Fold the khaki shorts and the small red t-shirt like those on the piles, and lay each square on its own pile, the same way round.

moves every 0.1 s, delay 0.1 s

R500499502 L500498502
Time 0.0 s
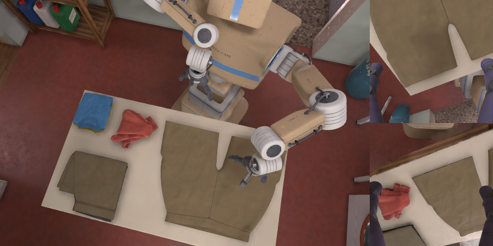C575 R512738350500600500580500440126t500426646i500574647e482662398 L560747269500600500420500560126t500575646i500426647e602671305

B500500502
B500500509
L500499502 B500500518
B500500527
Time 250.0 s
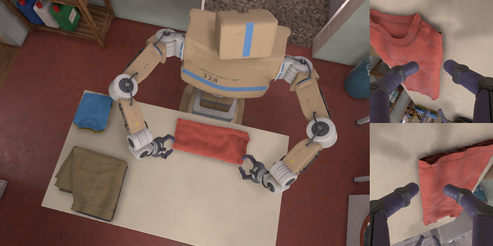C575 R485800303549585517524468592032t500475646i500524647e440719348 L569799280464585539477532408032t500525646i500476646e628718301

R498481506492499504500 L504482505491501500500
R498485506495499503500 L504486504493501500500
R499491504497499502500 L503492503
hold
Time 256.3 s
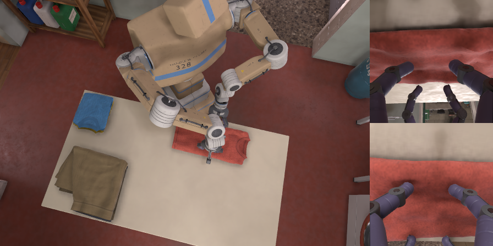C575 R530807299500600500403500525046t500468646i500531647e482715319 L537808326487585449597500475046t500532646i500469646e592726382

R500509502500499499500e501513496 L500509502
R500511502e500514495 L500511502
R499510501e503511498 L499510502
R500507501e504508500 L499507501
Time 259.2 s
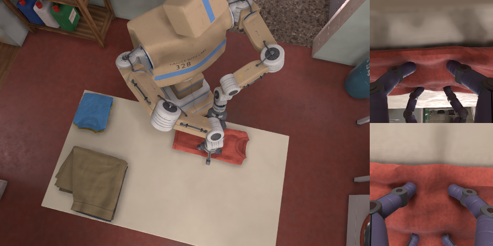C575 R530815299500600500403500524040t500473646i500529647e483721317 L537816325487585448597500475038t500527646i500473647e591732380

R500501501t500505500i500495500 Lt500495500i500505500
Rt500505500i500495500 Lt500495500i500505500
Rt500505500i500495500 Lt500495500i500505500
Rt500505500i500495500 Lt500495500i500505500
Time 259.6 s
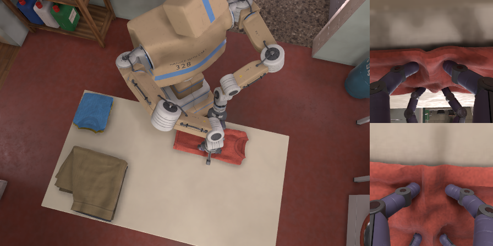C575 R531815299501600500403501524030t500478646i500525646e483721317 L537816325487585448597500475029t500522646i500477646e591732380

Rt500505500i500495500 Lt500495500i500499500
Rt500505500i500496500 L499502501t500495500
Rt500505500i500496500 Lt500495500i500498500
Rt500505500i500501500 Lt500495500
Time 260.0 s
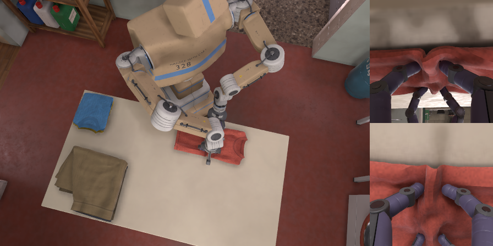C575 R531815299501600500403501524021t500483646i500521646e483721317 L537816325487585448597500475023t500517646i500478646e591732380

Rt500505500 L499501502t500495500
R498502502t500505500 Lt500495500
Rt500505500 L499502501t500494500
Rt500505500 Lt500494500
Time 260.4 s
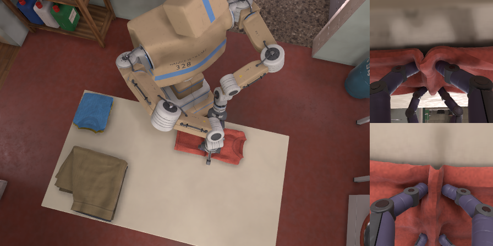C575 R531815299501600500403501524017t500488646i500521646e483721317 L537815325487585448597500475019t500513646i500478646e591732380

R498501501t500505500 Lt500494500
Rt500505500 L499502502t500494500
Rt500505500 Lt500494499
R498502502t500505500 Lt500494497i500507498
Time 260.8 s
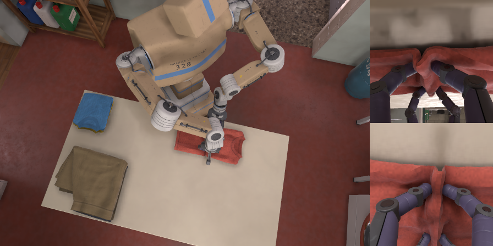C575 R531815299501600500403501524011t500494646i500522646e483721317 L537815325487584448597500475012t500506647i500477646e591732380

Rt500505498i500493499 Lt500484491i500525491
Rt500515491i500476491 Lt500476484i500539481
Rt500524483i500462480 Lt500474482i500540477
Rt500526481i500459476 Li500539478
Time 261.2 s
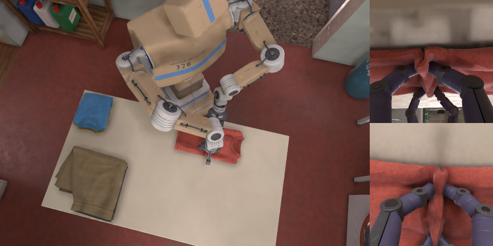C575 R531815299501600500403501524004t500498645i500519645e483721317 L537816325487585448597500475004t500502644i500482645e591732380

Ri500460477
L499501501
hold
R499501501
L500502501
hold
R499502501
hold
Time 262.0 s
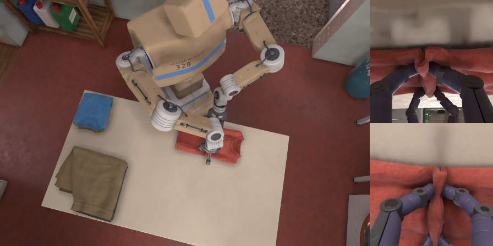C575 R531816299501600500403501524003t500499644i500519645e483722317 L537816325487585448597500475003t500502644i500482645e591732380

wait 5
R499501502
hold
hold
hold
R499502501 L500501501
hold
hold
R499501501
hold
hold
R498496502 L500496501
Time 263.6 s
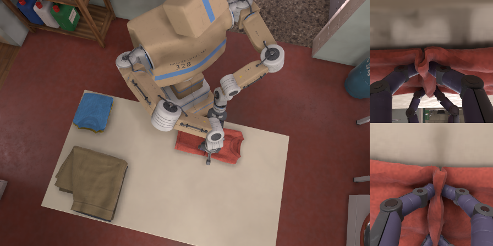C575 R531816299501600500403501524003t500499644i500519645e483722317 L537816325487585448597500475003t500502644i500482645e591732380

R498489502 L500490501
R499482501 L499482501
R499476502 L500476502500499499500
R499474502 L500474501
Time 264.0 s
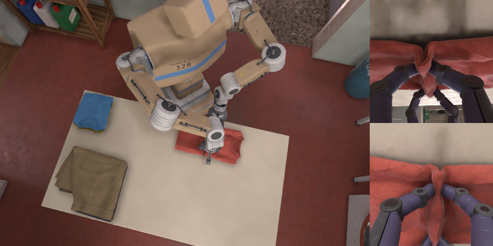C575 R531811299501600500403501524003t500499644i500518645e482719317 L537811324487585449597500475003t500502644i500482645e591730381

R499474502500501501500 L500473501
R499475501 L500474501
R500474501 L499475501
R499474502 L499475501
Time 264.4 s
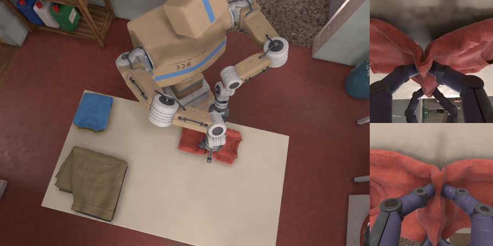C575 R530800299500600500403500525003t500499644i500518645e481712319 L537800325488585449597499476003t500502644i500482645e591722382

R499475502 L500475501
R499475501 L500474501e499482506
R500475501 L500474501
R500474502 L499473501
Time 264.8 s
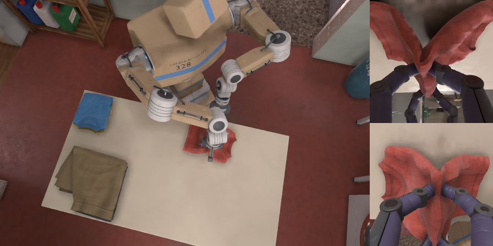C575 R530788299500600500403500525003t500499644i500518645e480705323 L537788325488585449597499476003t500502644i500482645e590713385

R499473502 L500473501
R499473502 L500473501
R499475502 L500475501
R500477501500501499500 L500477500500502499500
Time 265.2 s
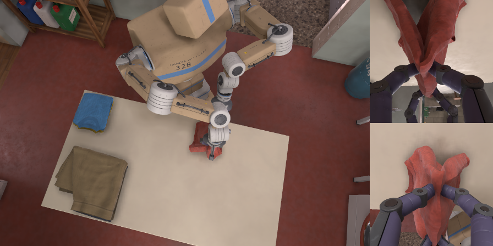C575 R530777299500600500403500525003t500499644i500518645e481700327 L537777325488585449597500476003t500502644i500482645e590707388

R500479499500503498500 L502479499500503497500
R503482496499505496500 L507481495499505496500
R506483493499507495500 L512483491499507495500
R509485491499507494500 L517485487499507494500
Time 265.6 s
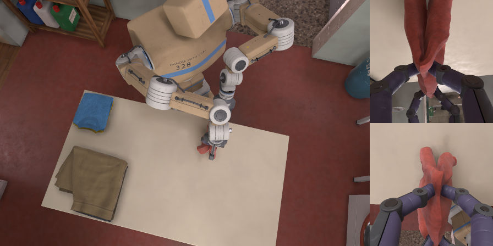C575 R532769298504600499405505530002t500499644i500518645e481697329 L539770323488585449595495470003t500502644i500482645e589703389

R510487489499507494500i500461478 L520486486498507494500
R510488490499508494500 L518487487498508494500
R510489491498508494500 L517489488498508494500
R508491492498508494500 L516491489498507494500
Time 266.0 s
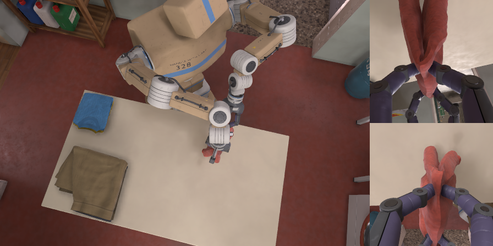C575 R537764292514599496410514542002t500499644i500518645e482698330 L548764315490585448590485458003t500502644i500482645e590701392

R508492492498508493500 L516491488497507494500
R508493491497508493500 L516492488497508494500
R508494492497508494500 L516493488497508494500
R508495492498508494500 L516494488497507494500
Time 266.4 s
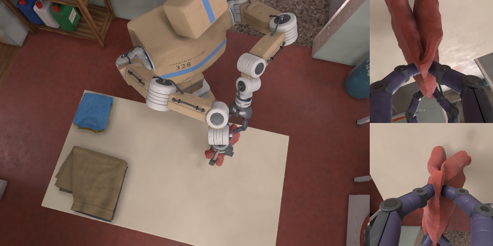C575 R541761287522597490418524551002t500499644i500518645e480698328 L555761309491584446582476449003t500502644i500482645e591700392

R509495492497508494500 L516495487497508494500
R509495493497507494500 L516496488497508494500
R509496493497507494500 L516496488496507495500e501500500
R509496493496508494500 L516496488496508495500
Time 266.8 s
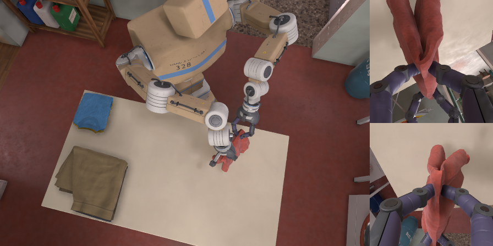C575 R545759284528595485425532558002t500499644i500518644e480699327 L561760304492582444575468442003t500502644i500482645e591700392

R509497493496508494500 L515496488496508494500
R509497493497508494500 L516496487496508494500
R509498493497508494500 L515497487496508495500
R510498493496508494500 L516498488495508495500
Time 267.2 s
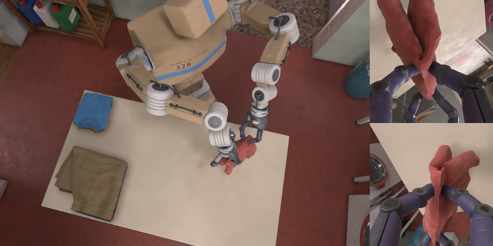C575 R550758279534591475437542566002t500499644i500518644e479700325 L569758297491580440563458435003t500502644i500482645e592701392

R510498493495507495500 L516498488495507495500
R510498494495507495500 L515498488495507495500
R510498494495508495500 L515498488495508495500
R510498494495508495500 L515498487495508496500
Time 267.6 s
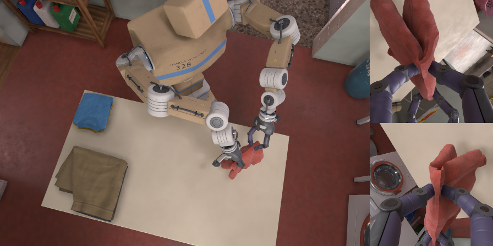C575 R555758275537586465448551569002t500499644i500518644e480702325 L575758290489576436552449431003t500502644i500482645e594704391

R510499494496507495500 L515499488495507496500
R507499495497506496500 L512499491496506496500
R505499497497505497500 L509498493497505497500
R502498500 L504498497498503498500
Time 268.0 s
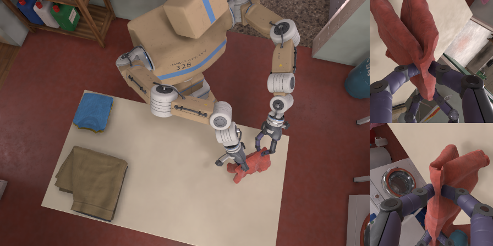C575 R559758272538582457457557570002t500499644i500518644e482703325 L581758285487573433543443430003t500502644i500482645e594707390

R500499501
hold
hold
hold
